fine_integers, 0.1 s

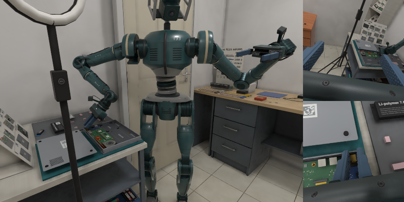R 286 -425 852, 39 -59 -71, -66 -71 23, 15. L 307 372 1216, 51 -85 -15, -84 -53 11, 110. Base. Camera 1094 90 1234, -95 -17 -27, -17 99 -2
28626,-42524,85184,23991,-8196,8326,1481,30683,37201,121639,17593,-8662,14223,11000,0,0,0

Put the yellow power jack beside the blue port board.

28626,-42526,84584,24005,-8195,8319,885,30688,37198,121637,17593,-8662,14223,11000,5,26,-3
